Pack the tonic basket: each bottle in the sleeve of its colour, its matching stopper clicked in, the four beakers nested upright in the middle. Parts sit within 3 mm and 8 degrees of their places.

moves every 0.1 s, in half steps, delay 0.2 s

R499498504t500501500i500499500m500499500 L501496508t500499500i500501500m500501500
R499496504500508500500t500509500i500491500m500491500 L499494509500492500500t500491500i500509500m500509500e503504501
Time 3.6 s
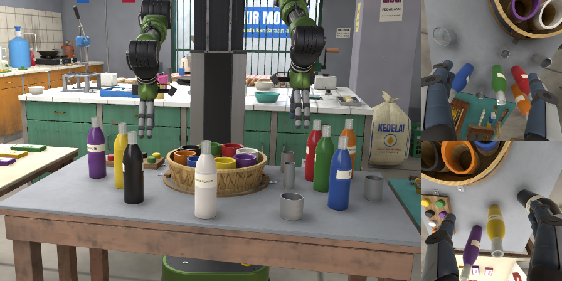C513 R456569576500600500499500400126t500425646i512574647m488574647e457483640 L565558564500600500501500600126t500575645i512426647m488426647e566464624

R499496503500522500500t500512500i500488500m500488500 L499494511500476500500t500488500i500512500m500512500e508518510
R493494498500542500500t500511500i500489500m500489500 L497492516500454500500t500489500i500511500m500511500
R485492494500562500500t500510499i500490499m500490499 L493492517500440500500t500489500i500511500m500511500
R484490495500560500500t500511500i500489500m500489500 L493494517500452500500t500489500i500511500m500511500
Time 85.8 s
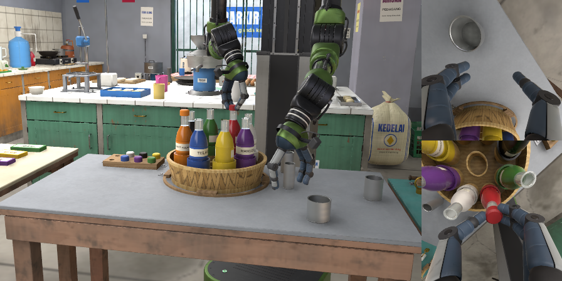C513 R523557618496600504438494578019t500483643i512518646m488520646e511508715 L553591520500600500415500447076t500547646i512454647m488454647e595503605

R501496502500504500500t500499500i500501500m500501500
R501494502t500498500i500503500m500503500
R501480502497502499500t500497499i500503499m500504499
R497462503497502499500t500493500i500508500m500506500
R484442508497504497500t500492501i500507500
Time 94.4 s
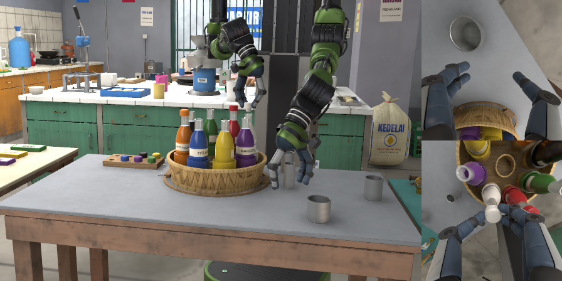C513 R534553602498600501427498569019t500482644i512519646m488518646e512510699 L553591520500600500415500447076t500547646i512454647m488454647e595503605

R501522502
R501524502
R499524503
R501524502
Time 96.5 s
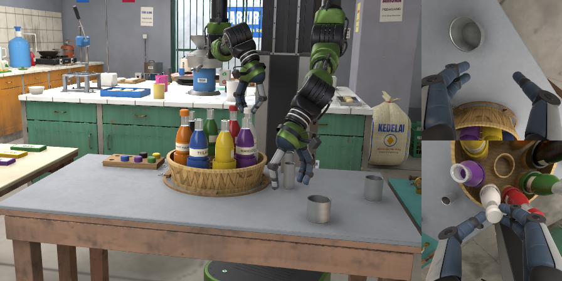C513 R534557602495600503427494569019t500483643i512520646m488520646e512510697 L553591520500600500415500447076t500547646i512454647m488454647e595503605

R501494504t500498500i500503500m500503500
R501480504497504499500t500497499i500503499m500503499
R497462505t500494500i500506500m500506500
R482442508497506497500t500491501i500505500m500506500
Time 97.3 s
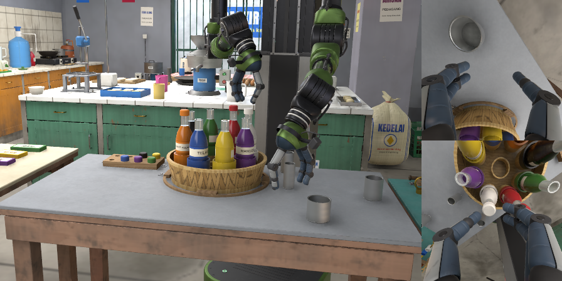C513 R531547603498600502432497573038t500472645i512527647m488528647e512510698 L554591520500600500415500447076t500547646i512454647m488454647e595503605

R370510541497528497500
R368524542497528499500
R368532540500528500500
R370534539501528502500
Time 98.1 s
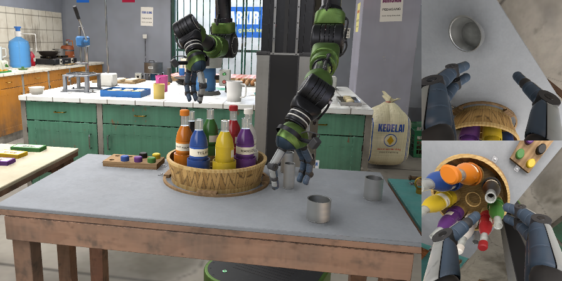C513 R488551615501600500459501591040t500471645i512528647m488528647e517509708 L553591520500600500415500447076t500547646i512454647m488454647e595503605

R368536540501528504500
R370536539501528504500
R370538539501530504500
R372544538501530502500
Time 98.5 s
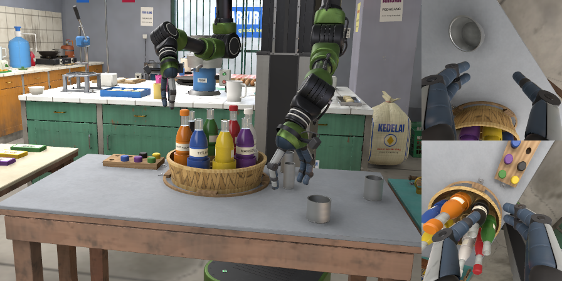C513 R466557621501600500474501597040t500471645i512528647m488528647e518509704 L553591520500600500415500447076t500547646i512454647m488454647e595503605

R375552537501528502500
R385568534501528502500
R396586530501526502500
R414604526501524502500
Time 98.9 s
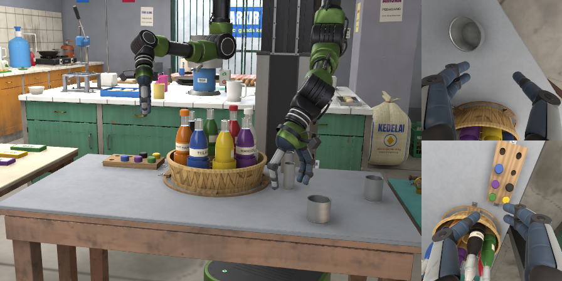C513 R445565627501600499491501600040t500471645i512528647m488528647e513510697 L553591520500600500415500447076t500547646i512454647m488454647e595503605

R433616520501522502500
R454622515501518502500
R470620510501514502500
R484602508501510502500
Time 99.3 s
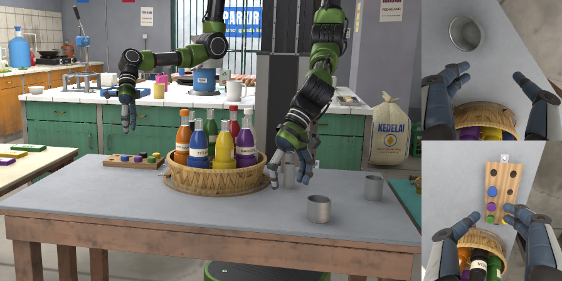C513 R430582631501600500505500600040t500471645i512528647m488528647e505509692 L553591520500600500415500447076t500547646i512454647m488454647e595503605

R493574504501508502500
R499542503
hold
hold
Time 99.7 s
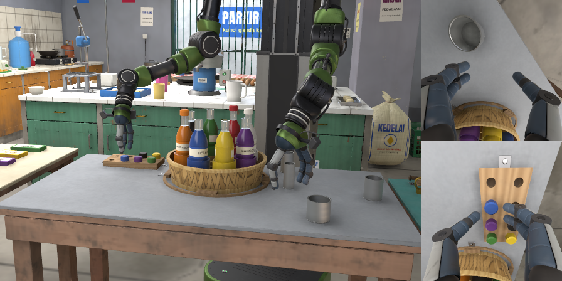C513 R427599632501600500511500599040t500471645i512528647m488528647e498508689 L553591520500600500415500447076t500547646i512454647m488454647e595503605

hold
hold
R502514499t500505500i500495500m500494500
R504526499499500503500
R502532499i500495500
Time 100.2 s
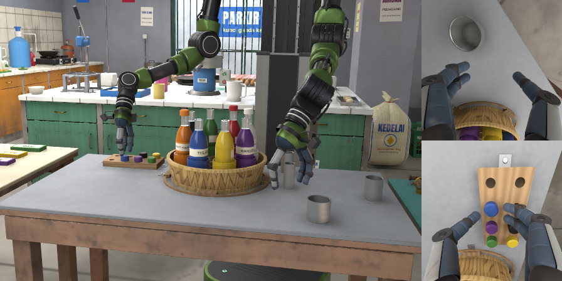C513 R427600632500600500512500599040t500471645i512528647m488528647e498508688 L553591520500600500415500447076t500547646i512454647m488454647e595503605

R502528499t500504500i500494500m500494500
R503518501t500504500i500495500m500494500
Rt500504500i500494500m500494500
Rt500504500i500494500m500494500
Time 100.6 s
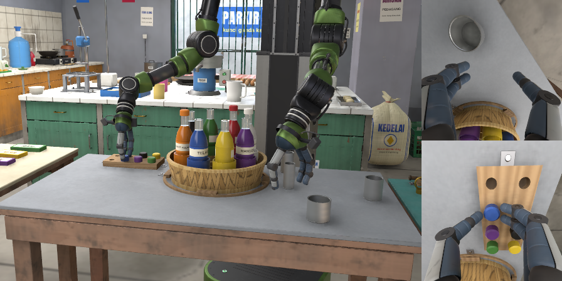C513 R427605631499600500512500599027t500477645i512521647m488521647e495508687 L553591520500600500415500447076t500547646i512454647m488454647e595503605

R501500502t500501500i500499500m500498500
Rt500512495i500491496m500490496
Rt500524489i500482492m500482492
Rt500531484i500476489m500476489
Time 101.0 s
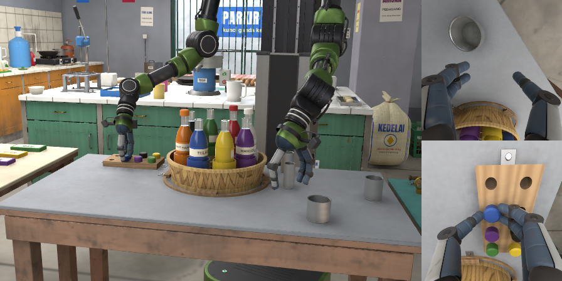C513 R428606632499600500512500599023t500478646i512519647m488518647e495508687 L553591520500600500415500447076t500547646i512454647m488454647e595503605

R500498500t500529485
R501486502t500528486m500476489
R502472499i500476489
R506452492500498500500
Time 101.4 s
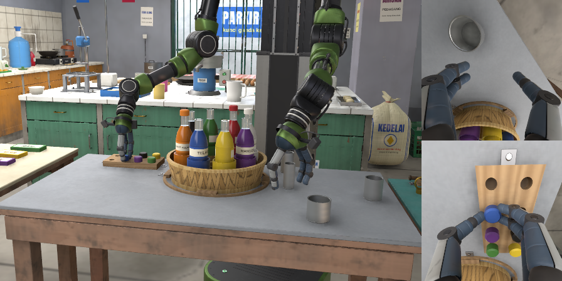C513 R427606631499600500512500599019t500481644i512518646m488517646e495508687 L553591520500600500415500447076t500547646i512454647m488454647e595503605

R512438479500494500500
R525426454500490500500
R535420427500484500500
R547418406499482498500
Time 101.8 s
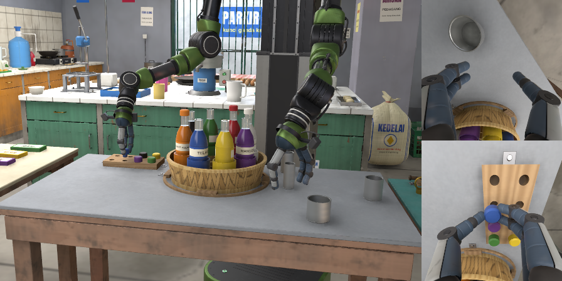C513 R428598629499600499510501599019t500481644i512518646m488517646e498508688 L553591520500600500415500447076t500547646i512454647m488454647e595503605

R550420397499480498500
R554422396500480500500
R558424396500480500500
R564424401500480500500
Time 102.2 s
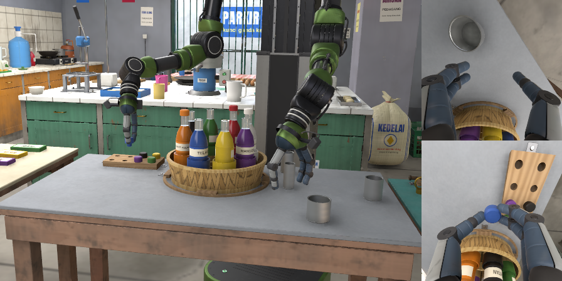C513 R436585614499600500500500600019t500481644i512518646m488517646e500509687 L553591520500600500415500447076t500547646i512454647m488454647e595503605

R570422405499478498500
R579422415499478498500
R587420420499480498500
R595422431499480498500
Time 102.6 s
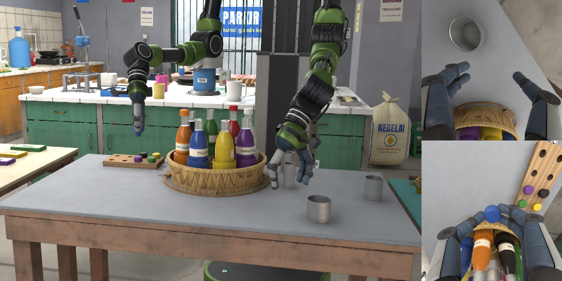C513 R447572597499600500487500599019t500481644i512518646m488517646e499508682 L553591520500600500415500447076t500547646i512454647m488454647e595503605

R603422441499480498500
R608424451499480498500
R613426460497480499500
R617432465500478500500
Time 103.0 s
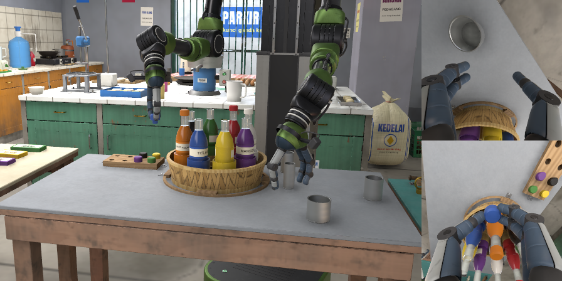C513 R463559585500600500476500597019t500481644i512518646m488517646e501507678 L553591520500600500415500447076t500547646i512454647m488454647e595503605

R620442469500478500500
R615468470499480498500
R601496475499484498500t500527488i500475489
R570522483499488498500
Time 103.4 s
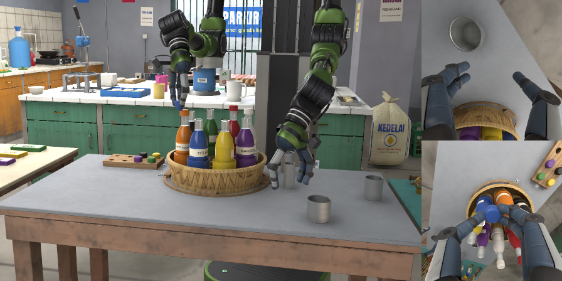C513 R482548579499600500464500593019t500481644i512518646m488517646e504507676 L553591520500600500415500447076t500547646i512454647m488454647e595503605

R539534491
R516530497
hold
hold
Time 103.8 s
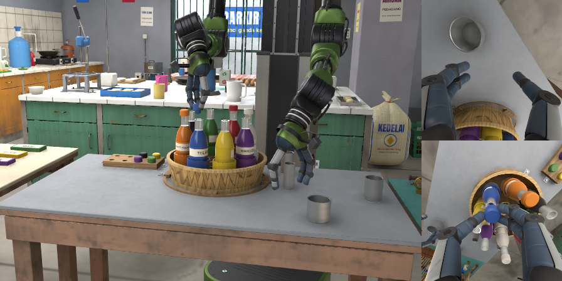C513 R494551575499600500458500591019t500481644i512518646m488517646e507507675 L554591520500600500415500447076t500547646i512454647m488454647e595503605

hold
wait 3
R499498504500498500500
hold
hold
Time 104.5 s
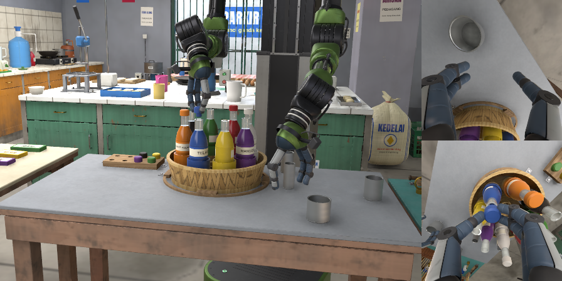C513 R494553575500600499458500591019t500481644i512518646m488517646e507507675 L553591520500600500415500447076t500547646i512454647m488454647e595503605

hold
R501500502503500501500
R500502500
R501508497505500503500
R501514497506500504500
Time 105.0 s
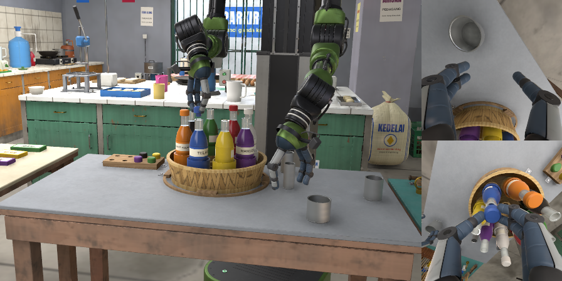C513 R494553575500600500457500590019t500481644i512518646m488517646e507507675 L553591520500600500415500447076t500547646i512454647m488454647e595503605

R500522500
R501528502
R499528503
R501526504
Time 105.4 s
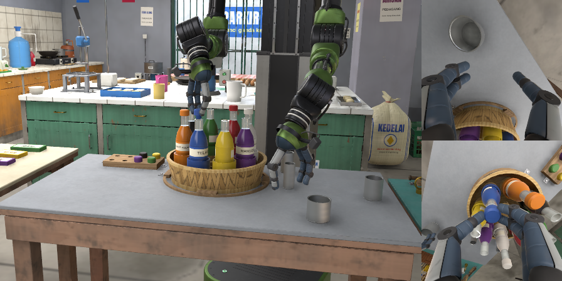C513 R494555575498600503457496590019t500481644i512518646m488517646e507507673 L553591520500600500415500447076t500547646i512454647m488454647e595503605

R499524503
R499528504
R499530504t500528486i500476490
R499526504
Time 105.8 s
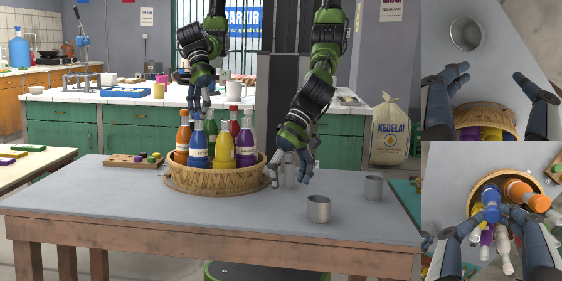C513 R494558575497600503457497590019t500481644i512518646m488517646e507507673 L554591520500600500415500447076t500547646i512454647m488454647e595503605

R499516504
R497504505
R497498505
R499492504
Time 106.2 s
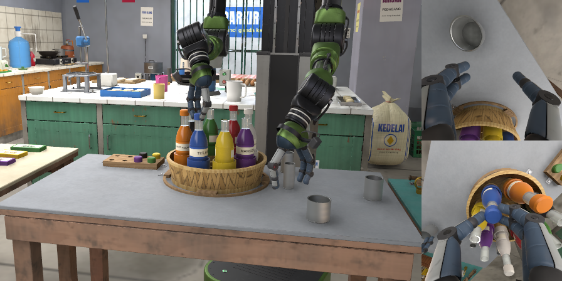C513 R494558575497600502457497590019t500482643i512518646m488517646e507507673 L554591520500600500415500447076t500547646i512454647m488454647e594502604

hold
hold
hold
hold
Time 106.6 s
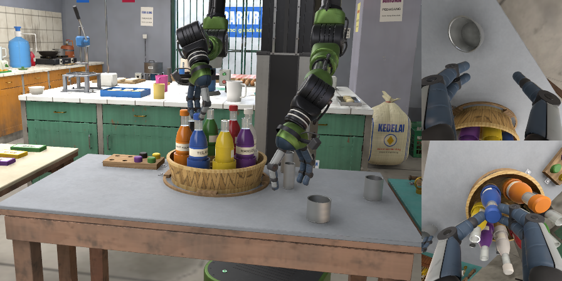C513 R494558575497600504457496590019t500482643i512518646m488518646e507507673 L553591519500600500415500447076t500547646i512454647m488454647e595503605

R501494502
hold
R499496503500502500500t500514495i500487496m500487496
R499496503t500501500i500499500m500499500
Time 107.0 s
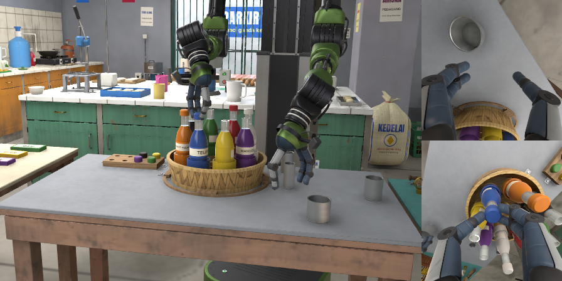C513 R494557575497600503457496590019t500482643i512518646m488518646e507507673 L553591520500600500415500447076t500547646i512454647m488454647e595503605

R501496502500504500500t500499500i500501500m500501500
R501496502500504500500t500498500i500503500m500502500
R501488502t500497499i500503499m500503499
R499472503497502499500t500493500i500508499m500508499
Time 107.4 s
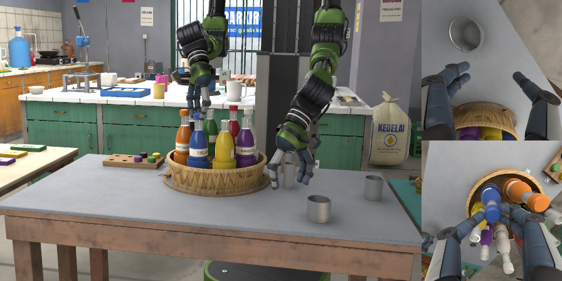C513 R494557575498600504458496591023t500479644i512520647m488519647e507507673 L553591520500600500415500447076t500547646i512454647m488454647e595503605

R494452508t500491501m500509500
R483436518497502497500t500493501i500505500m500506500
R463440535t500498501
R436462555497504497500
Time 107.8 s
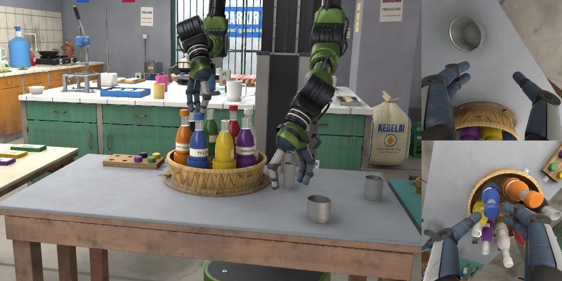C513 R494552575498600502459497591037t500472645i512527646m488527646e507507674 L553591520500600500415500447076t500547646i512454647m488454647e595503605

R416494572
R407524581497504499500
R406542584497504499500
R409554587499504498500
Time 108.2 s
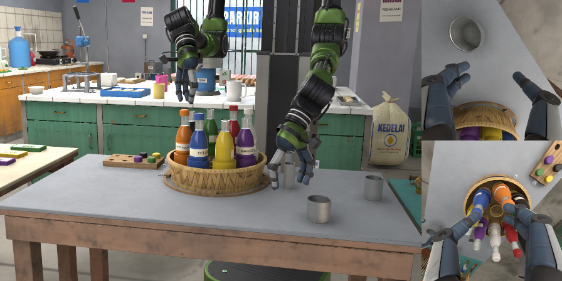C513 R483547584500600501461499592039t500471645i512528646m488528646e506508678 L553591520500600500415500447076t500547646i512454647m488454647e595503605

R412556590500504500500
R417558593501504502500
R423558597501504502500
R428558602501506502500
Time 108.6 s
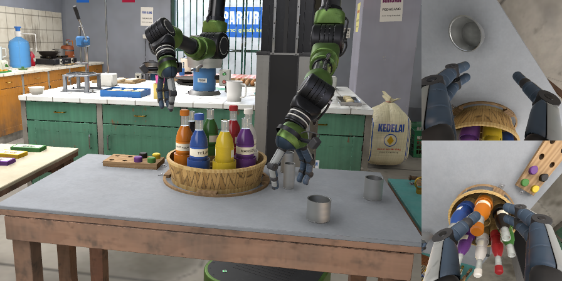C513 R467556598501600500463501593039t500471645i512528646m488528646e506509687 L553591520500600500415500447076t500547646i512454647m488454647e595503605

R434558606t500499500
R442558610501504502500
R446562611500504500500
R450566609502506499500
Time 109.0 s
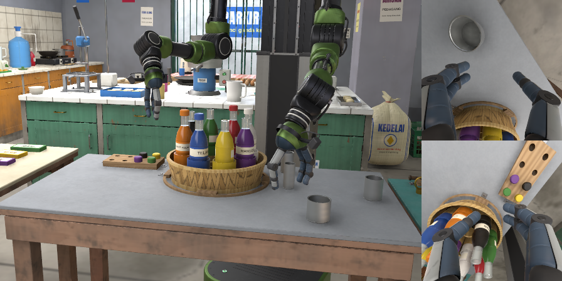C513 R455565615500600499466501594039t500471645i512528646m488528646e509510693 L553591520500600500415500447076t500547646i512454647m488454647e595503605

R454576602
R461588593503504501500
R468600576501504502500
R477608556
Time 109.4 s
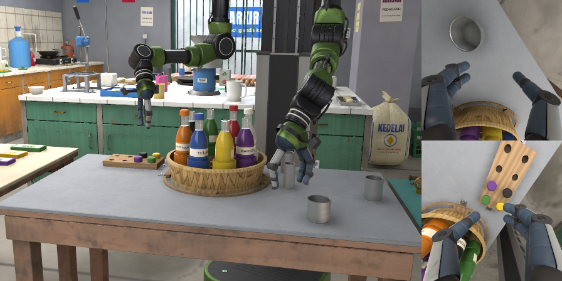C513 R446577633501600500468501595040t500471645i512528646m488528646e512510696 L553591520500600500415500447076t500547646i512454647m488454647e595503605

R485600539
R492580521
R497552511
R499526504
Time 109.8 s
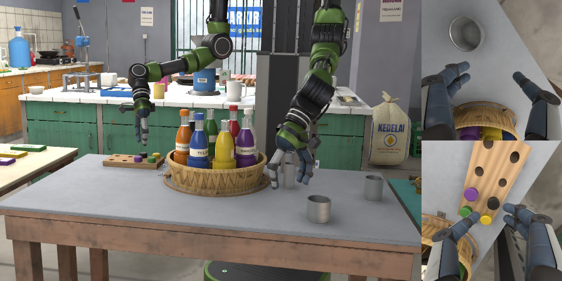C513 R442595642501600500470501595040t500471645i512528646m488528646e510510696 L553591520500600500415500447076t500547646i512454647m488454647e595503605

hold
hold
hold
R502512499t500504500i500496500m500496500
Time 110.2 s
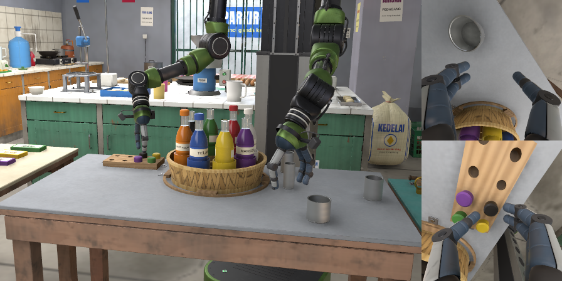C513 R442600643500600500470500595040t500471645i512528646m488528646e508510694 L553591520500600500415500447076t500547646i512454647m488454647e595503605

R502526499m500495500
R504534499t500504500i500495500
R502530499t500504500i500496500m500496500
R503518501t500504500i500496500m500496500
Rt500504500i500496500m500496500
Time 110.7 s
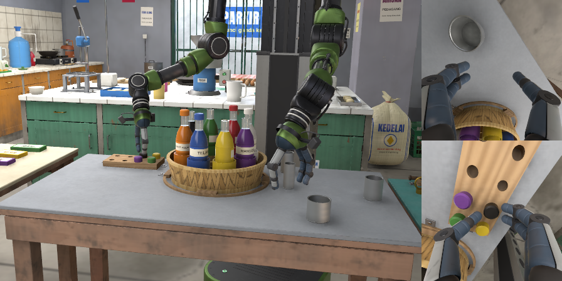C513 R442603643500600500470500595033t500474645i512524646m488524646e506510694 L553591520500600500415500447076t500547646i512454647m488454647e595503605

Rt500504500i500496500m500496500
R501500502t500504500i500496500m500496500
Rt500499500i500495500m500501500
Rt500505498i500496499m500496499
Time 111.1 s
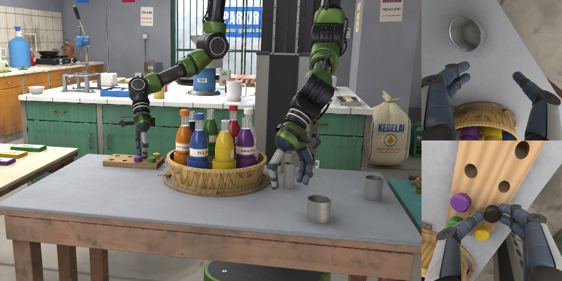C513 R442606643500600500470500595024t500478645i512520646m488520647e505510693 L553591520500600500415500447076t500547646i512454647m488454647e595503605

Rt500517493i500488495m500487495
R503498501t500527487i500481492m500479492
R503488501t500521491i500484494m500484494
R503474501i500484494m500484494
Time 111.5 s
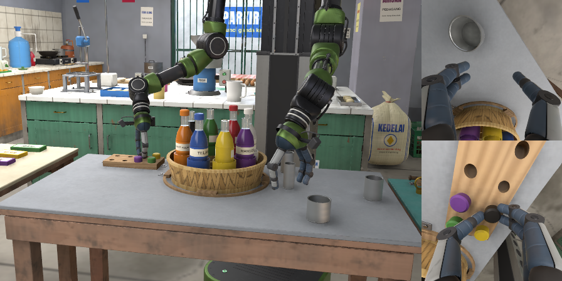C513 R442606643500600500470500595021t500480644i512518646m488518646e505510693 L553591520500600500415500447076t500547646i512454647m488454647e595503605

R503456501t500520492i500483493m500483494
R508440497i500482493
R519420487t500521491m500482493
R534406476i500481492
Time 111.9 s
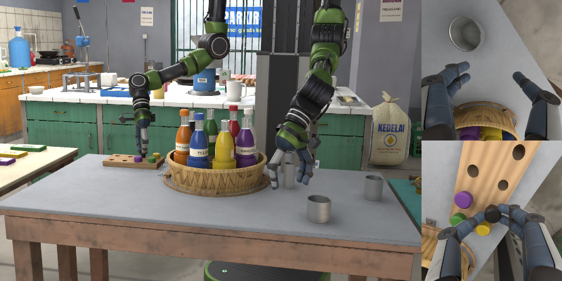C513 R443601643500600500470500595020t500481644i512518646m488518646e507510694 L553591520500600500415500447076t500547646i512454647m488454647e595503605

R554400465t500523490i500480492m500480492
R568402456500498500500t500526488i500478490m500478491
R576406450t500527487i500476489m500477490
R579410446500498500500
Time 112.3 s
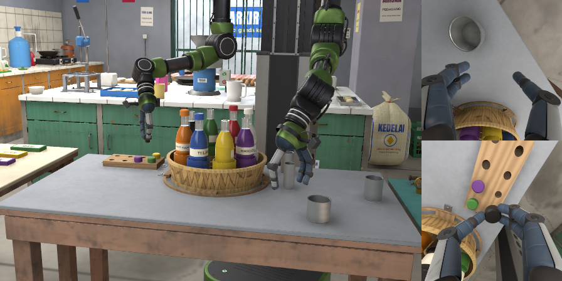C513 R448586638500600500470500595020t500481644i512518646m488518646e514510698 L553591520500600500415500447076t500547646i512454647m488454647e595503605

R581412446
R581414446499498498500
R581414446
R581414446499496498500
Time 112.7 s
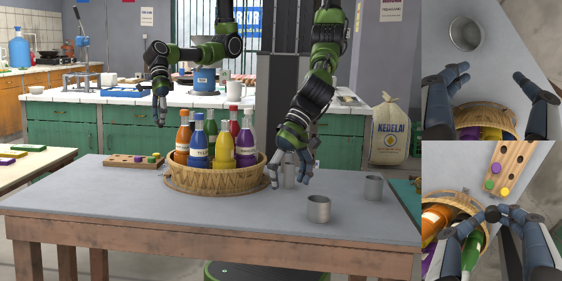C513 R462571629499600500469499595019t500481644i512518646m488518646e520509703 L553591520500600500415500447076t500547646i512454647m488454647e595503605

R581416446
R581418446
R576436450
R568458456499498498500
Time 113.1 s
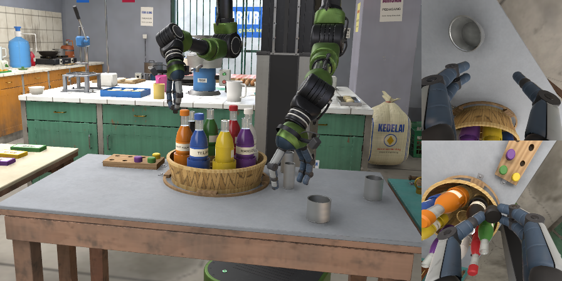C513 R475556619499600501467499594019t500481644i512518646m488518646e519509706 L553591520500600500415500447076t500547646i512454647m488454647e594503605

R549490469
R530512482
R514518491
R506512498
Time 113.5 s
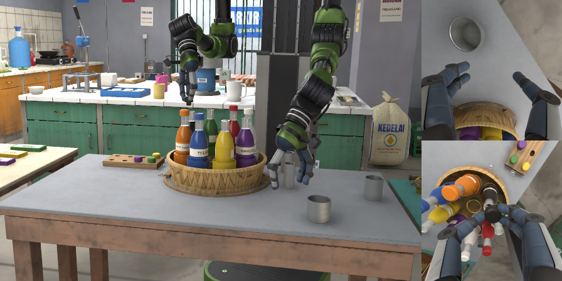C513 R486550612500600501466499594019t500481644i512518646m488518646e516509706 L553591520500600500415500447076t500547646i512454647m488454647e594503605

hold
hold
hold
R501502502501500502500
R500504500503500503500
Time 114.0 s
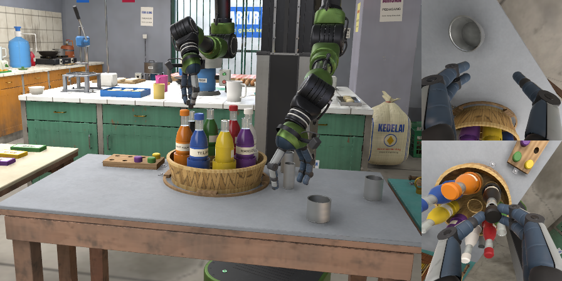C513 R487552611500600500466500594019t500481644i512518646m488518646e516509706 L553591520500600500415500447076t500547646i512454647m488454647e595503605

R502510499504500505500
R502514499506500506500
R502524499
R501528502
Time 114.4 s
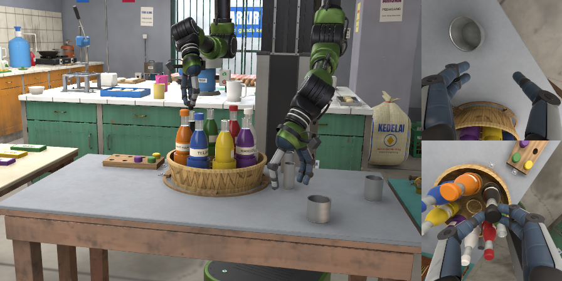C513 R487554611498600502466497594019t500481644i512518646m488518646e516509705 L553591520500600500415500447076t500547646i512454647m488454647e595503605

R501530502
R501526502
R501524502
R501530504t500525488m500477490
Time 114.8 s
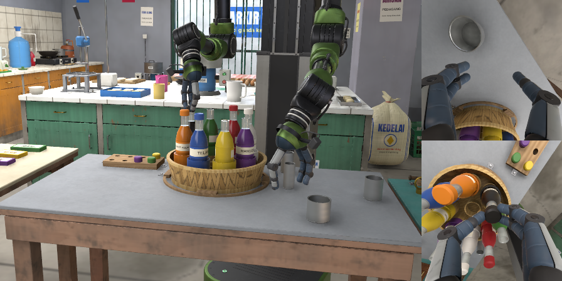C513 R487558611497600504466495594019t500482643i512518646m488518646e516509705 L553591520500600500415500447076t500547646i512454647m488454647e595503605

R499530504t500527487i500477491m500477491
R499526504
R499516504
R500506506
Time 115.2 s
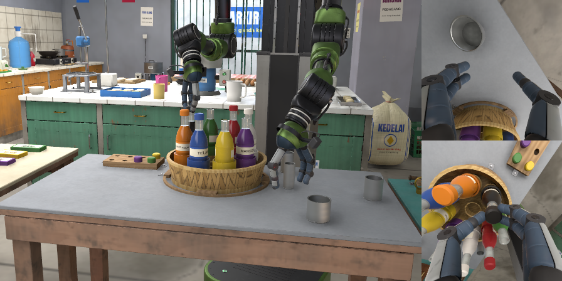C513 R487558611496600503466496594019t500483643i512519646m488519645e515509705 L554591520500600500415500447076t500547646i512454647m488454647e594502604

R499498504
R499494504
R499494504
hold
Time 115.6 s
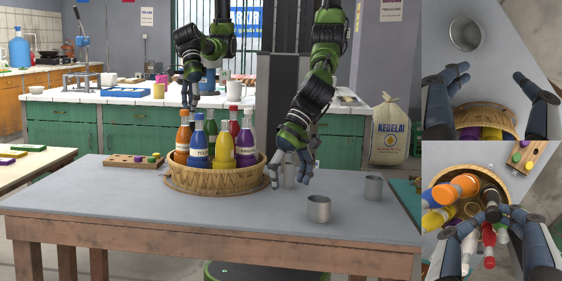C513 R487558611496600504466495594019t500482643i512519646m488519646e515510705 L553591520500600500415500447076t500547646i512454647m488454647e594503605

R501494504
hold
hold
hold
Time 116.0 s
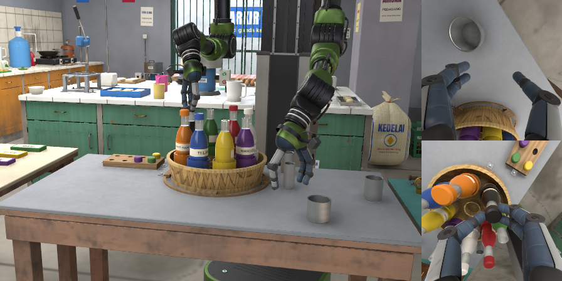C513 R487558611497600504466495594019t500482643i512519646m488519646e516509705 L553591520500600500415500447076t500547646i512454647m488454647e595503605

Rt500514495i500488496m500488496
R501496502500502500500t500499500i500499500m500499500
R501496502500504500500t500499500i500501500m500501500
R501494502t500498500i500503500m500503500
R501482502497504499500t500498500i500504500m500504500
R499468503t500494500i500507500m500507500
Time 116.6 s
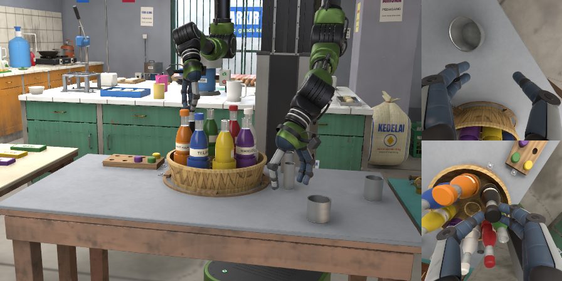C513 R487557611497600504467495594024t500479644i512520647m488520647e516509705 L553591520500600500415500447076t500547646i512454647m488454647e595503605

R487460504497504497500t500491501
R472466503497506497500t500494501
R448498502497510497500
R427534501497516497500
